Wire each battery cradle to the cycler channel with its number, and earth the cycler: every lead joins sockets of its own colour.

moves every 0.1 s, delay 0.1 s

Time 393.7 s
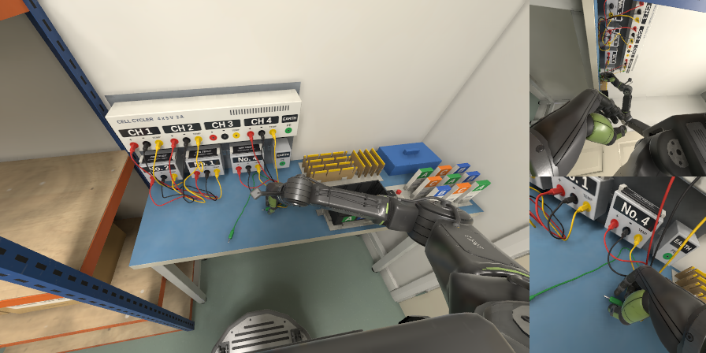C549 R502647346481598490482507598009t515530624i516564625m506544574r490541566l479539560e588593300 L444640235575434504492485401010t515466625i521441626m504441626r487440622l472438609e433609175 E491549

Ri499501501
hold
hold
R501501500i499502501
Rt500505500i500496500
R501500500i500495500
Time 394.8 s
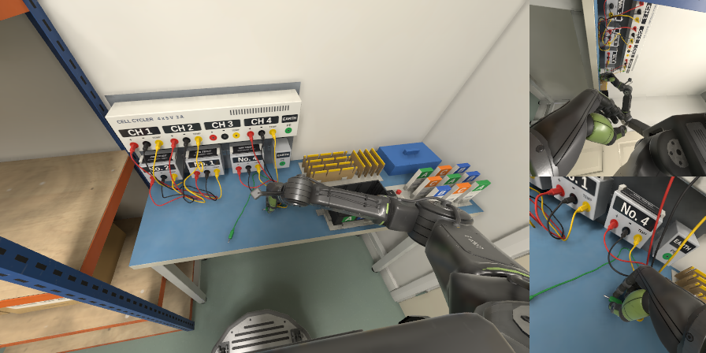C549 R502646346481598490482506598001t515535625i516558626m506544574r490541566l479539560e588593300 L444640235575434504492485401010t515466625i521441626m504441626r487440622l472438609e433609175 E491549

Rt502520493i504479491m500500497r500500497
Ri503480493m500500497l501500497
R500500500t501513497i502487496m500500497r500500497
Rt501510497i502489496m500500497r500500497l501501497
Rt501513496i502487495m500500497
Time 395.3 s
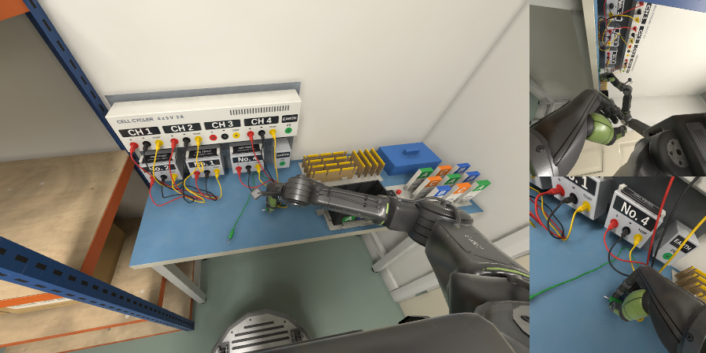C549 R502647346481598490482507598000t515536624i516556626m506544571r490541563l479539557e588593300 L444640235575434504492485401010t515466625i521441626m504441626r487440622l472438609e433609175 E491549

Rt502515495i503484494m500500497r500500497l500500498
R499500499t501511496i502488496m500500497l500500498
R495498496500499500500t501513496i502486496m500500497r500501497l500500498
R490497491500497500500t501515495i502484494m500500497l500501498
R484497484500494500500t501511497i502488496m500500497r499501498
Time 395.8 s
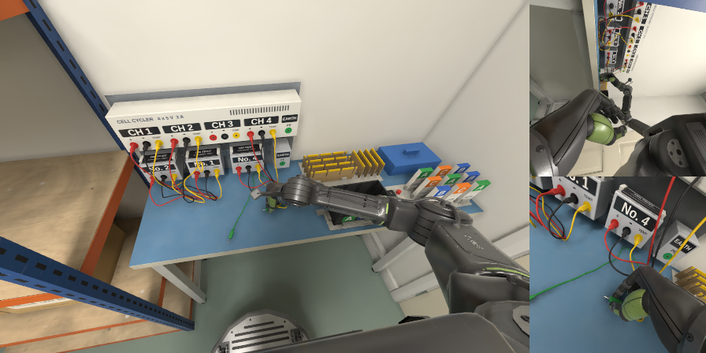C549 R501646346481598490482507598000t515535625i516556626m506544566r491541559l479540553e588594300 L444640235575434504492485401010t515466625i521441626m504441626r487440622l472438609e433609175 E491549

R481498479500491500500m500501498r499501498l500501499
R483499476500489500500l500501499
R487499477500489500500m500501499r500501499e498499501
R492499480500491500500e501497501
R497498485500493501500
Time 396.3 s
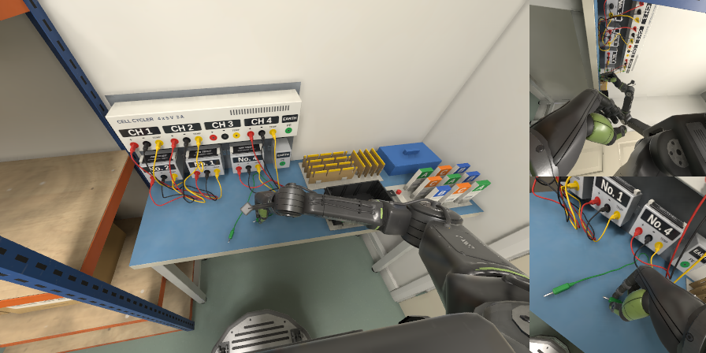C549 R493646335483598487467507594001t514535625i516556626m506545563r490542556l478541551e585595301 L444640235575434504492485401010t515466625i521441626m504441626r487440622l472438609e433609175 E491549

R500501490499496500500
R501502495499498500500t501509498i501491497
R500502498t500503499i500497499
Rt500499500i500501500
Rt500497500i500503500
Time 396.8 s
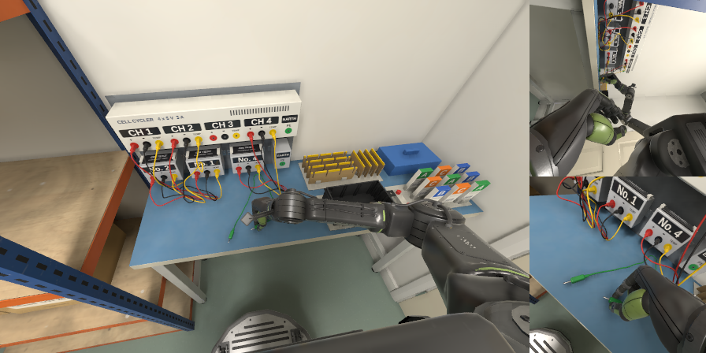C549 R492647330484598485460507591001t514534625i516556626m506545563r490542556l478541551e586595300 L444640236575434504492485401010t515466625i521441626m504441626r487440622l472438609e433609175 E491549

Rt500495500i499505500
Rt501492499i499510499m500498504r500500503l500500503
Rt501496499i499507499m500499504r500499504l500499503
Rt501500500i500506499m500499507r500500505l501498506
Rt500502500i500501500m500500504r500500504
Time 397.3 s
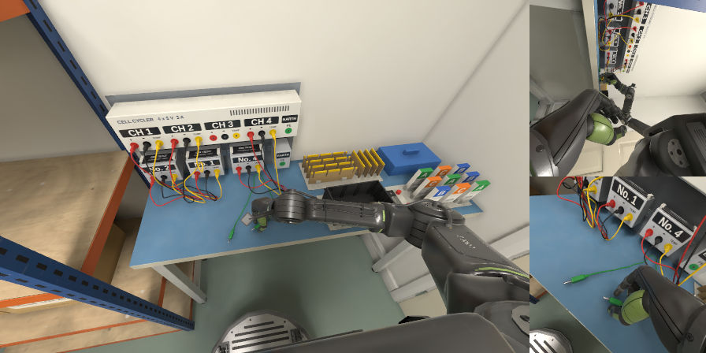C549 R492647330484598485460507591011t515528625i515563626m506544565r490542558l478541553e586595300 L444640235575434504492485401010t515466625i521441626m504441626r487440622l472438609e433609175 E491549

Ri500499500m500500502r500500504l500500503
Rm500500502r500500502l500500502
Rr500500502l500500502
Rm500500502
Rm500500502r500499501
Rm500500502r500499501
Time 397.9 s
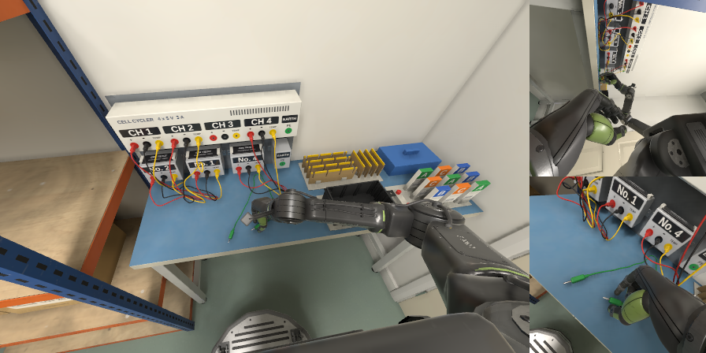C549 R492647330484598485460507591010t515529624i515565625m507543571r490542564l478540559e586595300 L444640235575434504492485401010t515466625i521441626m504441626r487440622l472438609e433609175 E491549

R500499501m500500502
R501497501500499501500m500500502r500499501
R501494501498499503500
R503492502494499508500
R505492503491498513500
R508494504490498516500
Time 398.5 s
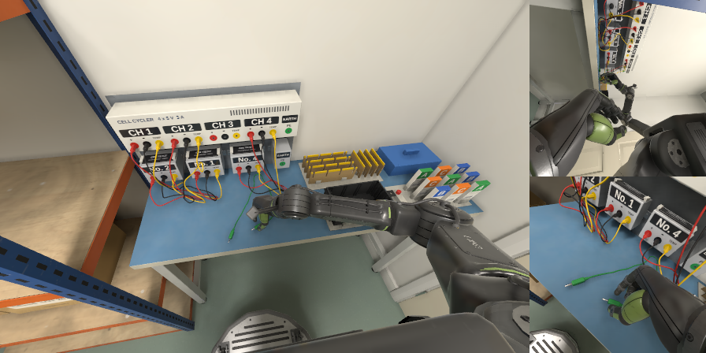C549 R493644330476595480458509590010t515529624i515565625m507543574r490540566l478540559e589594300 L444640235575434504492485401010t515466625i521441626m504441626r487440622l472438609e433609175 E491549

R509495505490498518500
R510497506492498518500
R511498506494498517500
R509499505495499513500t501505499i501495499
R507500505497500508500t500502500i500498500
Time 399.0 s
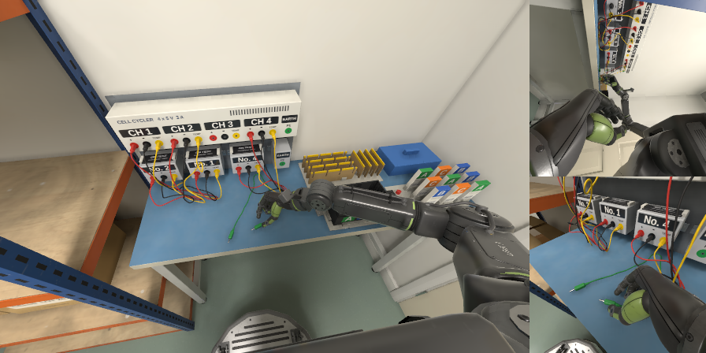C549 R496642332450580465451507587010t515529624i515565625m507543574r490540566l478540559e599590294 L444640235575434504492485401010t515466625i521441626m504441626r487440622l472438609e433609175 E491549

Rt501507499i501494499m500500499r500500499
Rt499498500i499502500m499500500r500500501
Rt500506498i500494498m500500499r500500499l500500499
Rt499498501i499502501m500500501r500500501l500499500
Rt500498501
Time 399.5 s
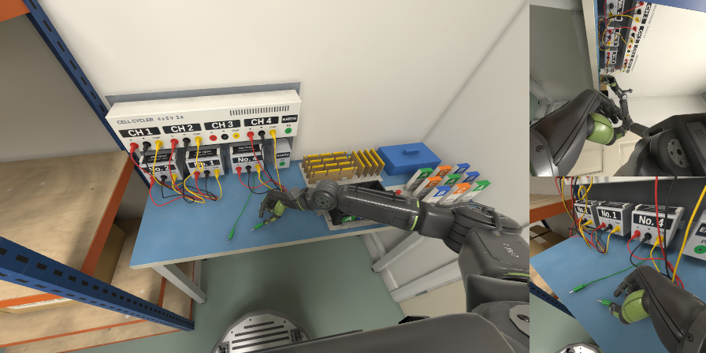C549 R497642333446576464451507587002t515534623i516559624m506543573r490540566l478540559e601589293 L444640235575434504492485401010t515466625i521441626m504441626r487440622l472438609e433609175 E491549

hold
R497501498500501500500
R491504494500503500500
R490507493500504500500
R495510496
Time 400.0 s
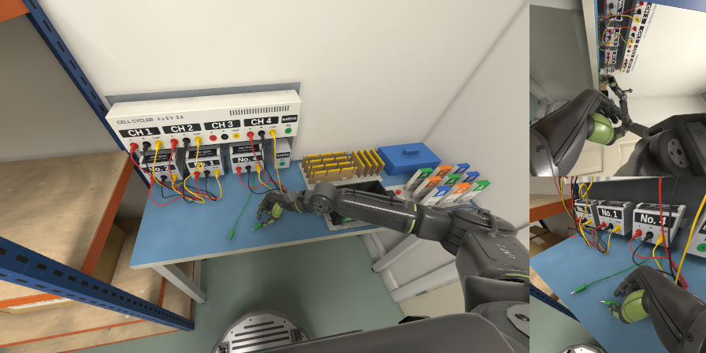C549 R495643331445576466453507588006t515531624i515562626m507543574r490540566l478539559e600590293 L444640235575434504492485401010t515466625i521441626m504441626r487440622l472438609e433609175 E491549

R499511499
R500510500
R500507500
hold
hold
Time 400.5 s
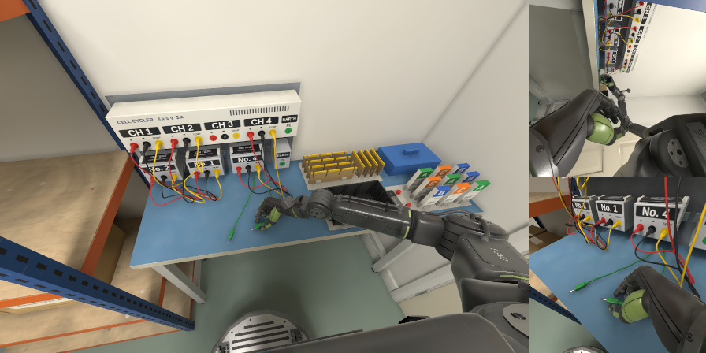C549 R494647331445576467455506589006t515531624i516561625m507543574r490540566l478539559e599593292 L444640236575434504492485401010t515466625i521441626m504441626r487440622l472438609e433609175 E491549

hold
R501501499i500502500
R501500499t500505500i500496500
hold
R500500500t500505500
Ri500497500
Rt500508498i501492498m500500499r500500499
Rt502516494i503484494m500500497r500500497l501501498
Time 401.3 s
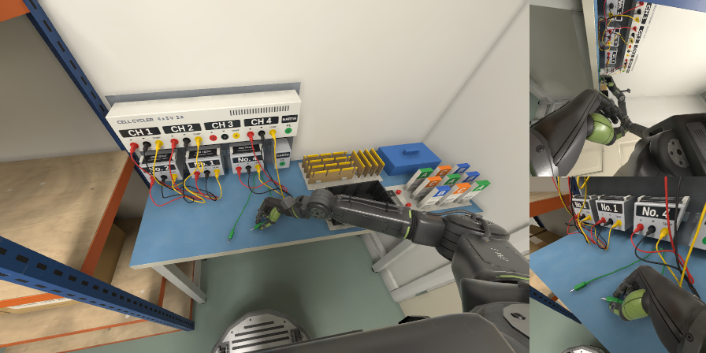C549 R494647331445576466455506589001t515535625i516559626m506543574r490540566l478539559e599593292 L444640236575434504492485401010t515466625i521441626m504441626r487440622l472438609e433609175 E491549

Rt502519493i503482493l501501497
Rt501512496i502488496m500500497r500500497
Rt501509497i502490497m500500497r500500497l501500498
Rm500500497r500500497l501500498
Rm500500497r500500497l500500498
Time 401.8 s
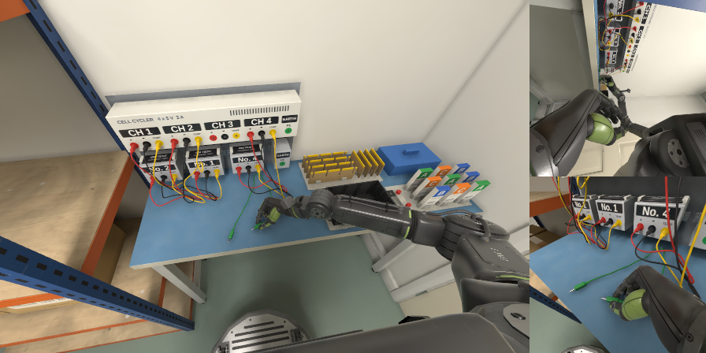C549 R494647331445576466455507589000t515536624i516557626m507543570r490540563l479540556e599593292 L444640235575434504492485401010t515466625i521441626m504441626r487440622l472438609e433609175 E491549

R501499500m500500497r500500497l500500498
R504495498500501500500
R509490495500505500500m500500497r500501497l500501498
R516487492499515500500
R522486491500525500500
